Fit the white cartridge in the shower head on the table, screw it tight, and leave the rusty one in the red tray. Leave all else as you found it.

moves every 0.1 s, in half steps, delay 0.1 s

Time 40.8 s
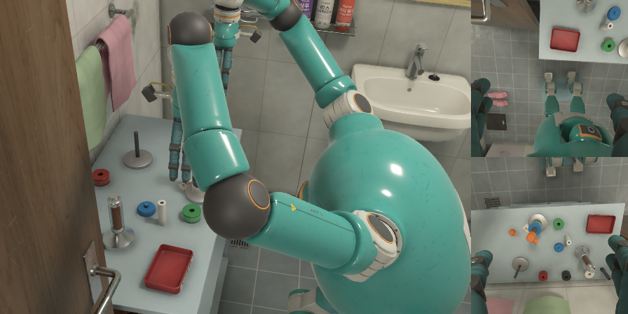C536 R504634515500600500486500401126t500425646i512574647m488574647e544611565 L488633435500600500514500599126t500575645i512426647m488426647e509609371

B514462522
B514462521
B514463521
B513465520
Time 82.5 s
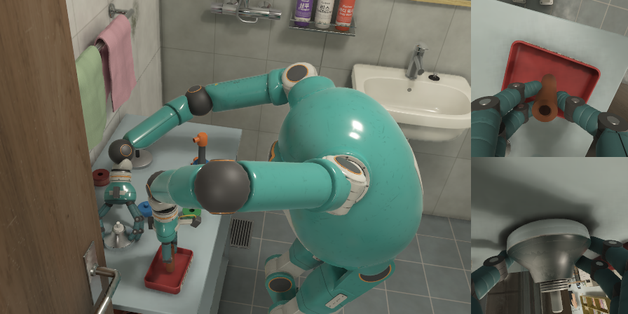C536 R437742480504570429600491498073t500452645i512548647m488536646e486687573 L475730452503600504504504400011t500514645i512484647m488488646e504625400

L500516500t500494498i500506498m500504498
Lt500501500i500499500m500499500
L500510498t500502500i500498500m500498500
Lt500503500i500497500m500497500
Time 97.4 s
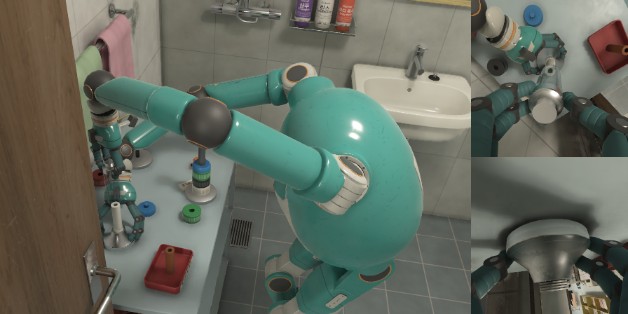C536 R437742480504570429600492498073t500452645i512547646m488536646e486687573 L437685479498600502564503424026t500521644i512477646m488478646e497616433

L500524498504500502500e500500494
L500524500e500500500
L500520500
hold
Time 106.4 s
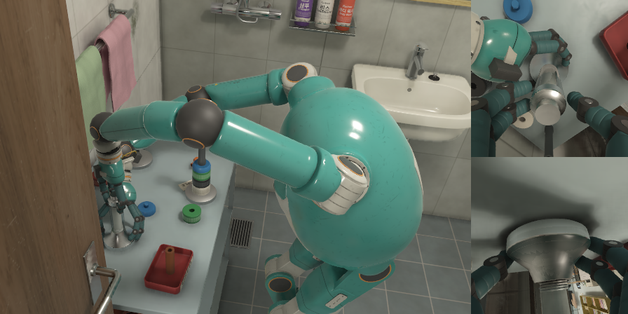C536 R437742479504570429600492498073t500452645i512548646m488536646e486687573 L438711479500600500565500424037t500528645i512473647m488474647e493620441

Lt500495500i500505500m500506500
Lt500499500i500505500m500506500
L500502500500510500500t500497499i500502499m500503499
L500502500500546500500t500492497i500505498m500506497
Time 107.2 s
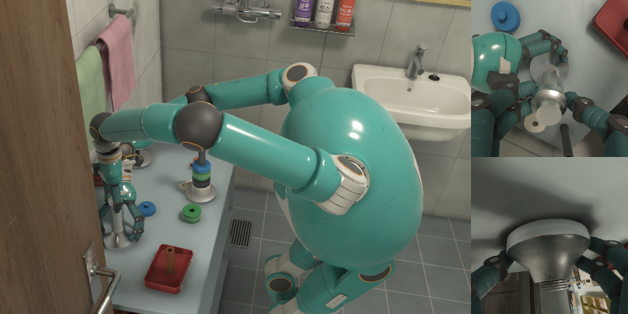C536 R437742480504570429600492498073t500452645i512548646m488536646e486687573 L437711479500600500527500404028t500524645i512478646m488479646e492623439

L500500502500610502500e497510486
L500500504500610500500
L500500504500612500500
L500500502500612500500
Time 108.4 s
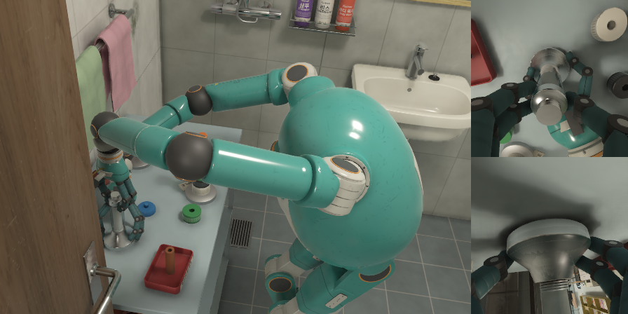C536 R437742480504570429600492498073t500452645i512548646m488536646e486687573 L438712480500600500419500558028t500524645i512478646m488480646e489633429

L502500498502610500500e499512488
L502500498502610500500
L502500498500612502500
L502500498500612502500
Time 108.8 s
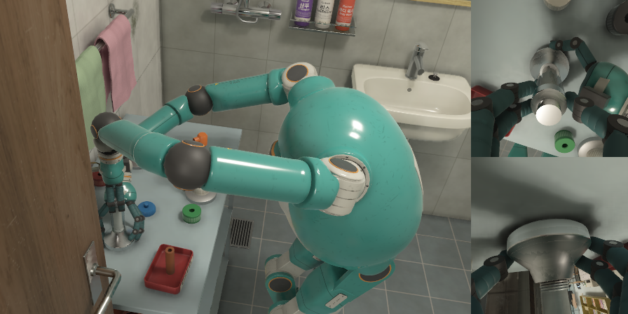C536 R437742480504570429600492498073t500452645i512548646m488536646e486687573 L438712479500600500488500599028t500523645i512478646m488479646e489637427

L500500498500612500500e498508496
L498500498500610500500
L500500498500610500500
L498500496500612500500
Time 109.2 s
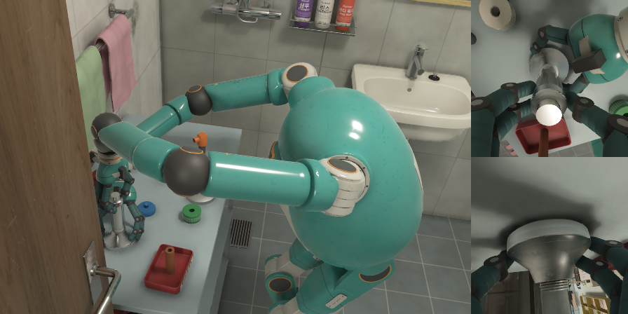C536 R437742480504570429600492498073t500452645i512548646m488536646e486687573 L438712479500600500565500576028t500523645i512477646m488479646e488639425

L498500496500612500500
L498500498500610500500
L498500498500610500500t500491497i500507498m500507498e500508496
L496500500500612500500t500497499i500502499m500503499
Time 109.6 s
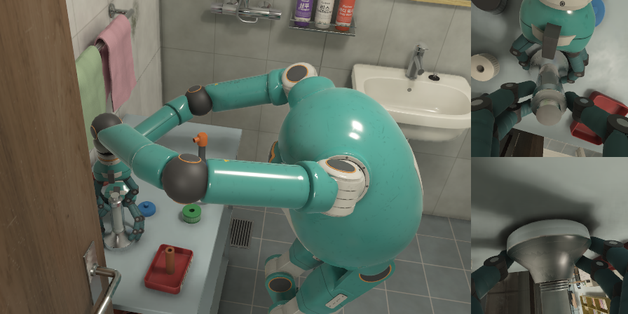C536 R437742480504570429600492498073t500452645i512548646m488536646e486687573 L438712479500600500600500505028t500523645i512477646m488479646e488643424

L496500500500604500500t500501500i500499500m500499500
L498500500500566500500t500502500i500498500m500498500
L498500500500524500500t500503500i500497500m500497500
Lt500504500i500496500m500496500
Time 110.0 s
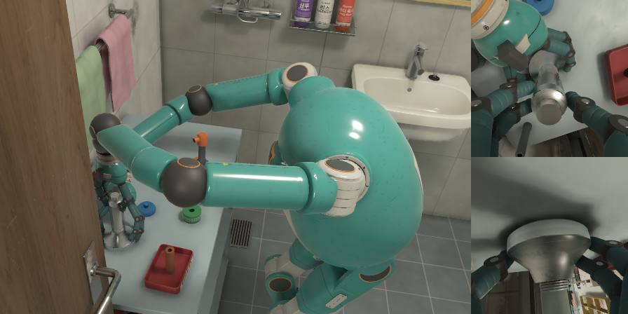C536 R437742480504570429600492498073t500452645i512548646m488536646e486687573 L438712479500600500580500440031t500525645i512476646m488478647e487644424

Lt500506500i500493500m500492500
Li500495500
hold
L500500500500492500500
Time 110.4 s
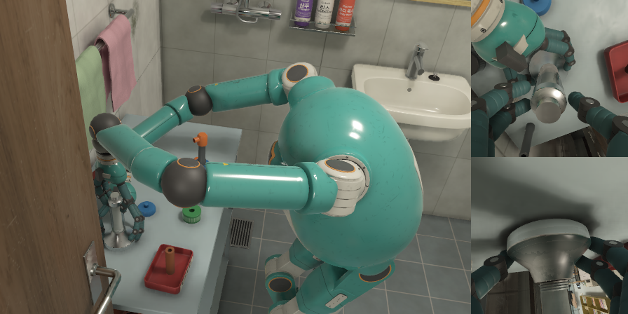C536 R437742480504570429600492498073t500452645i512548646m488536646e486687573 L437712479500600500579500439043t500531645i512470646m488471647e487645424

L500500500500456500500
L500500500500416500500e502484504
L500502502500396498500
L500500502500390498500
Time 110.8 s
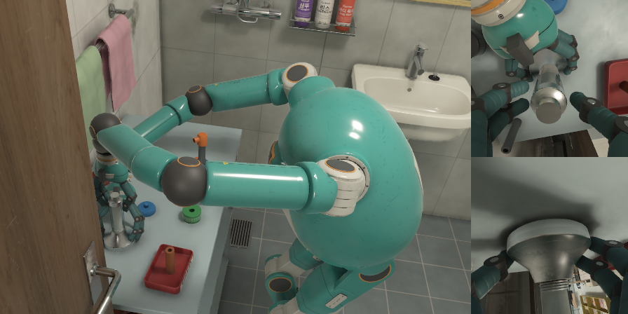C536 R437742480504570429600492498073t500452645i512548646m488536646e486687573 L437712479500600500594500467045t500532645i512469646m488469647e488643424

L500502502500390500500
L500500500500390500500
L500500500500392500500
L500500500500392500500e501482508
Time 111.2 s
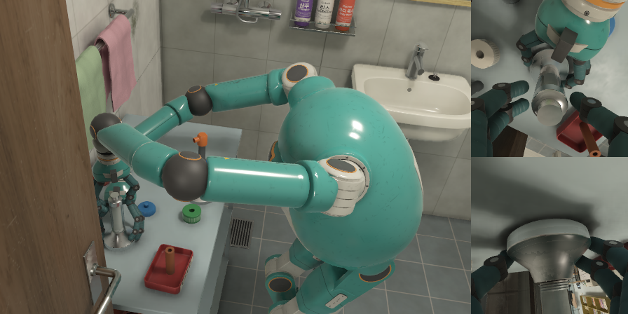C536 R437742480504570429600492498073t500452645i512548646m488536646e486687573 L438712479500600500589500546045t500532645i512469646m488469647e488641425

L500500502500390498500
L498500502500390498500
L498500500500392500500
L500500500500392500500
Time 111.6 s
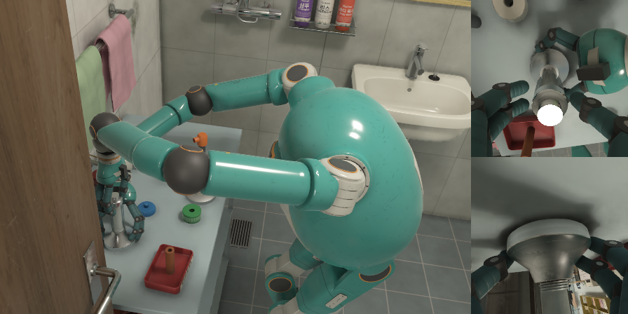C536 R437742480504570429600492498073t500452645i512548646m488536646e486687573 L437712479500600500528500596045t500532645i512469646m488469647e488638426

L500500500500390500500
L498500500500390498500e503480512
L498500502500392498500
L498500500500392500500
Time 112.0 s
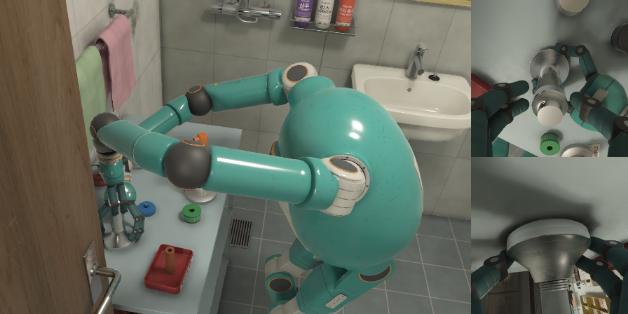C536 R437742480504570429600491498073t500452645i512548646m488536646e486687573 L437712479500600500450500587045t500532645i512469646m488469647e489635428

L500500500500390500500
L500500498500390498500
L500502500500390498500
L498500500500392500500
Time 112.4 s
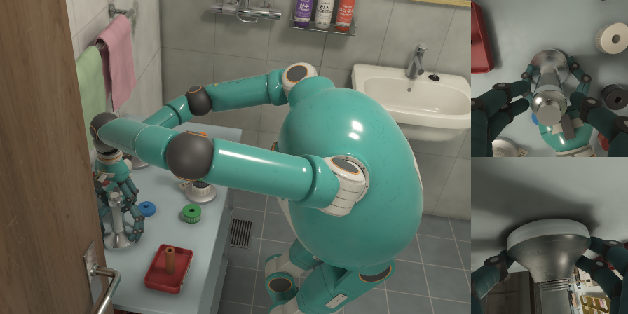C536 R437742480504570429600492498073t500452645i512548646m488536646e486687573 L437712479500600500403500524045t500532645i512469646m488469647e489632430

L500500500500392500500e505478516
L500502500500390498500
L500500500500390498500
L502502498500392498500
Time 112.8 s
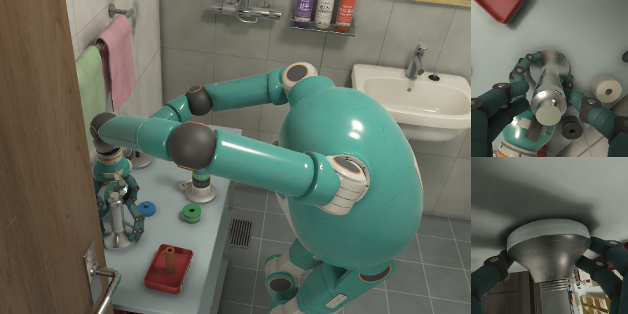C536 R437742480504570429600492498073t500452645i512548646m488536646e486687573 L437712479500600500416500446045t500532645i512469646m488469647e490628433

L502500500500392500500
L500500500500392500500
L500500500500390498500
L500500500500390498500t500496500i500504500m500504500
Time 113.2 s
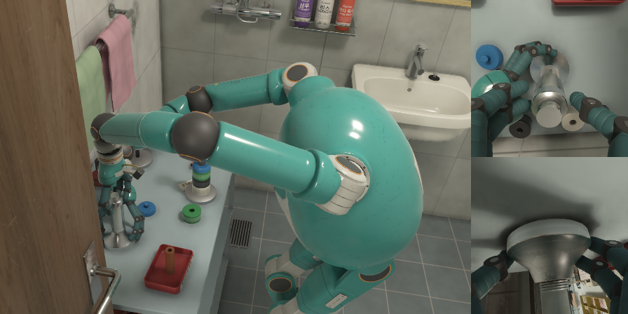C536 R437742480504570429600492498073t500452645i512548646m488536646e486687573 L438712479500600500481500402045t500532645i512469646m488469647e492625435

L500500500500392498500m500505500e508480527
L500500502500398500500t500495500i500504500m500505500
L500500502500436500500t500495500i500504500m500505500
L500500500500476500500t500496500i500504500m500505500
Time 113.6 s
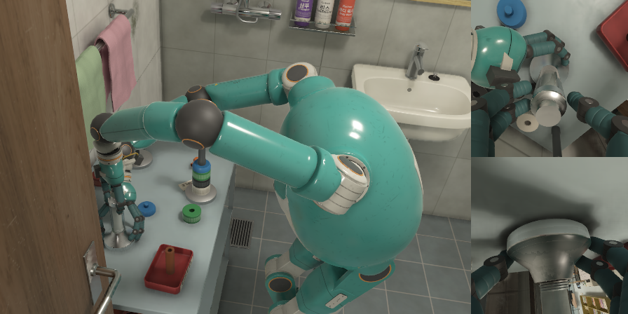C536 R437742480504570429600491498073t500452645i512548646m488536646e486687573 L438712479500600500557500418038t500528645i512472646m488473647e493621441

Lt500495500i500504500m500505500
Lt500501500i500504500m500505500
L500500500500510500500t500501500i500504500m500501500
L500502500500548500500i500504501
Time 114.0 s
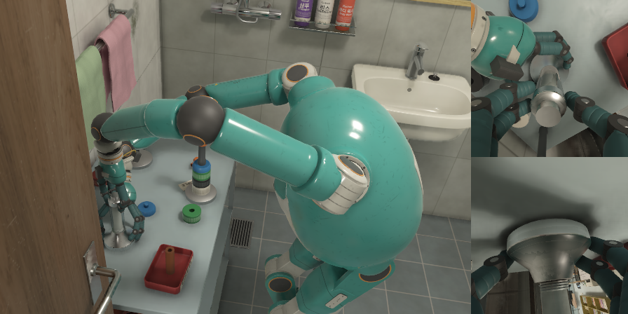C536 R437742480505570429600491498073t500452645i512548646m488536646e486687573 L438712479500600500565500424031t500525646i512477646m488477647e493620441

L498502500500588500500i500504501m500499500
L498500500500606500500i500499500m500501500
L498502500500610500500t500495499i500502499m500505499
L498502500500610502500t500491498i500505498m500508498
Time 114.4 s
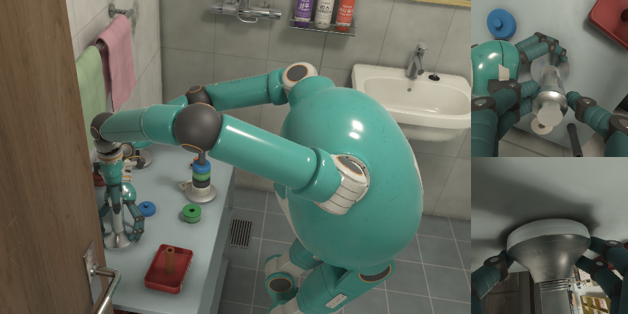C536 R437742480504570429600491498073t500452645i512548646m488536646e486687573 L438712479500600500517500401031t500527646i512479647m488477647e492623438

L498502502500610502500i500506498
L498500502500612500500i500506498
L498500502500612500500
L498500504500610502500t500493498i500505499m500505499e495516490
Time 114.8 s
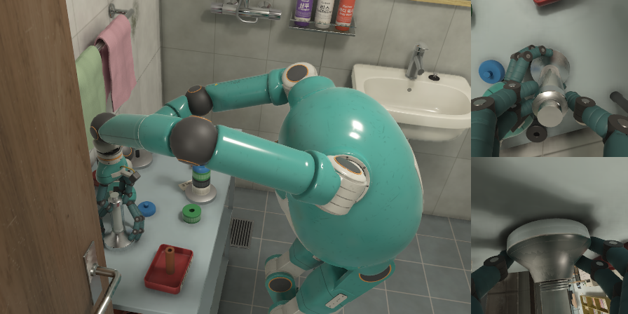C536 R437742480504570429600491498073t500452645i512548646m488536646e486687573 L438712479500600500439500421028t500525645i512480646m488479647e491628434

L500500504500610502500
L502500504500612500500t500494498i500504499
L502500504500612500500
L502500504502612500500e497512492
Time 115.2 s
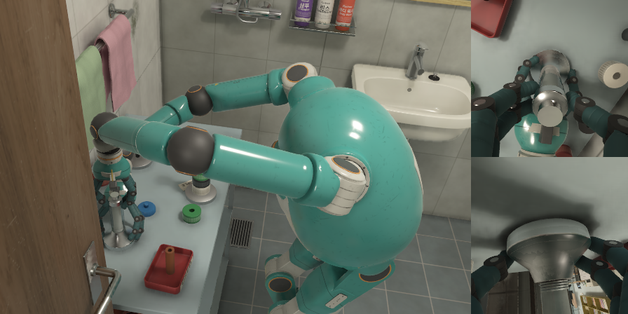C536 R437742480504570429600491498073t500452645i512548646m488536646e486687573 L438712480500600500400500491028t500525645i512480646m488479647e490631431

L502500504502612500500
L502500504500612502500
L504500504500610502500
L504500502502610500500
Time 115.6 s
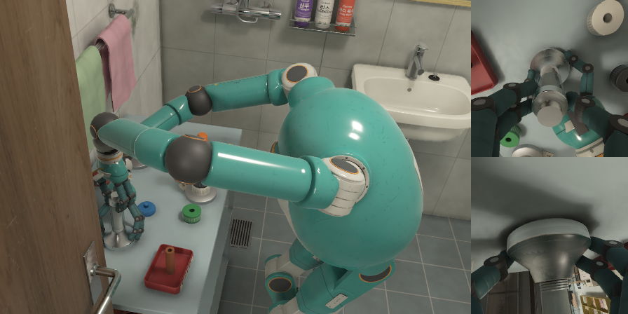C536 R437742480504570429600492498073t500452645i512548646m488536646e486687573 L438712480500600500426500567028t500525645i512480646m488479647e489635429

L504502502502612500500e496512494
L504502502500612500500
L504500502500612500500
L504502500500612500500
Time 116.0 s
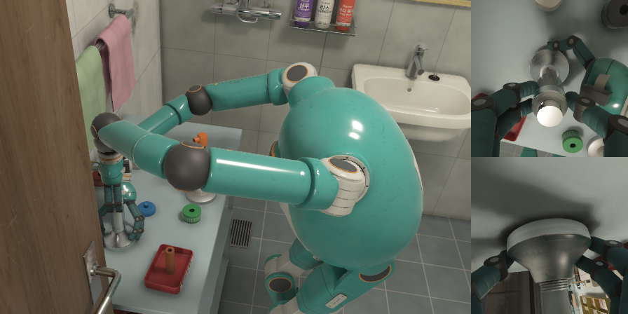C536 R437742480504570429600492498073t500452645i512548646m488536646e486687573 L438712480500600500498500600028t500525645i512479646m488479647e488637427

L504502500500612500500
L504500500500612500500e498508496
L502502500500612500500
L502502500500612498500
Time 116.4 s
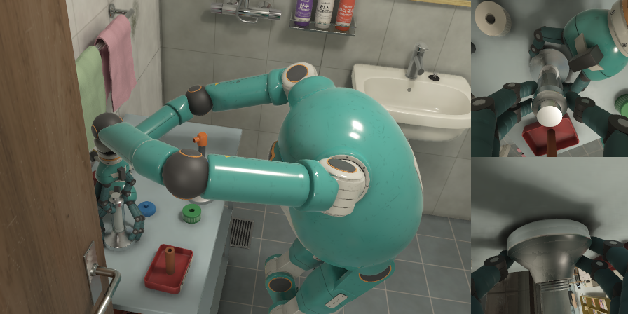C536 R437742480504570429600492498073t500453645i512548646m488536646e486687573 L438712479499600499572501569028t500525645i512479646m488479647e488640425

L502502500500610498500
L502502498500612500500e500506494
L500502498500612500500t500496499i500504499m500504499
L500502498500612500500t500499500i500501500m500501500
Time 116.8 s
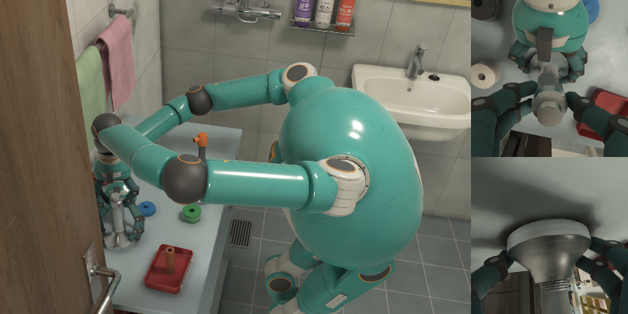C536 R437742480504570429600492498073t500453645i512548646m488536646e486687573 L438712479499600500600501494028t500525645i512479646m488479647e488643424

L500502500500604500500t500501500i500499500m500499500
L500502498500566498500t500502500i500498500m500498500
Lt500503500i500497500m500497500
Lt500504500i500497500m500496500
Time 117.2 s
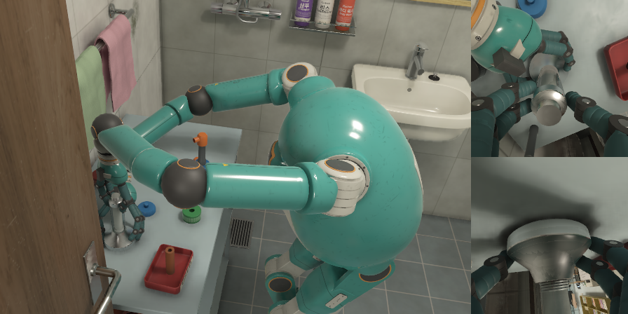C536 R437742480504570429600492498073t500452645i512548646m488536646e486687573 L438712479500600500573500432032t500526645i512477647m488477647e487645423

L500500502500500500500t500505500i500492500m500490500
Lm500491499
L498500500i500495500m500495500
L498500500500494500500m500499500
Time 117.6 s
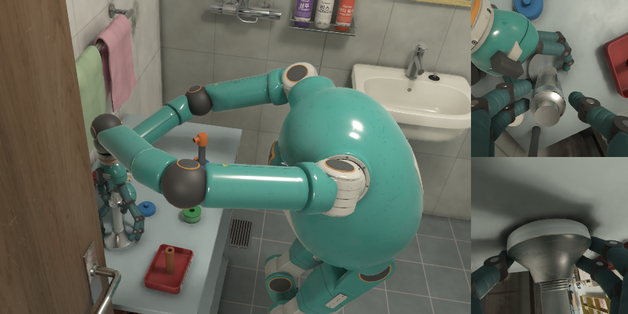C536 R437742480504570429600492498073t500452645i512548646m488536646e486687573 L438712479500600500572500431044t500531645i512470647m488469647e487645424

L500500500500468500500m500501500
L500500502500442500500t500496500i500505500m500505500
L500500502500428500500t500495500i500506500m500506500e500488506
L500500502500430500500t500495500
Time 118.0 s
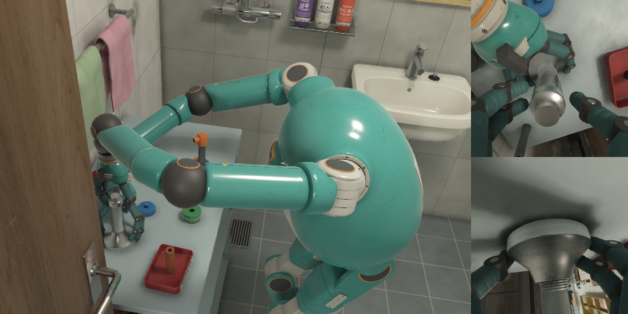C536 R437742480504570429600491498073t500452645i512548646m488536646e486687573 L438712479500600500586500448045t500531645i512469647m488469647e487645424

L500500502500456500500t500495500i500506500m500506500
L500500500500484500500t500495500i500506500m500506500
Lt500495500i500506500m500506500
Lt500495500i500506500m500501500
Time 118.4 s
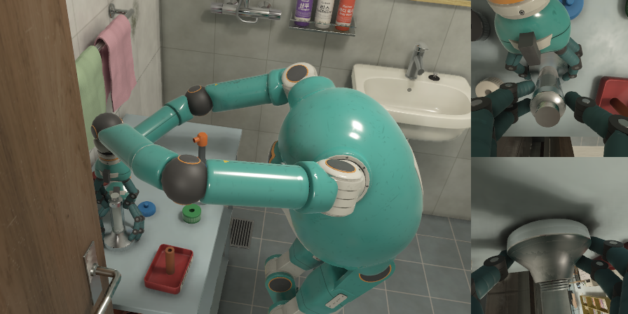C536 R437742480505570429600491498073t500452645i512548646m488536646e486687573 L438712480500600500598500480032t500525645i512477647m488475647e488643424

Lt500489496i500509497m500510497
L500502500500504500500t500478490i500517493m500519493
L500502500500522500500t500477490i500518493m500520493
L500500500500540500500t500477490i500519493m500521493
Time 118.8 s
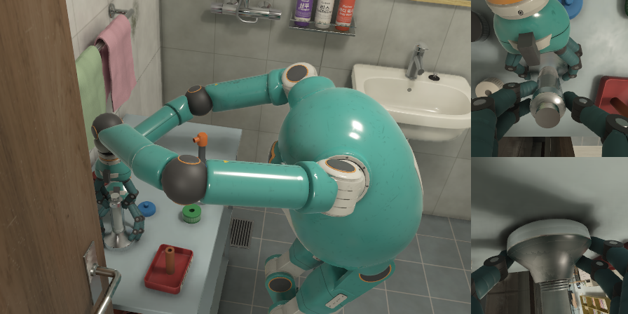C536 R437742479504570429600492498073t500452645i512548646m488536646e486687573 L438712480500600500597500477026t500522645i512479646m488477647e488643424

L498500498500550500500t500476490i500519493m500522493
L498500498500548500500t500473488i500522492m500524491
L498500500500530500500t500470486i500524491m500526490
L500500500t500469485i500525490m500527489
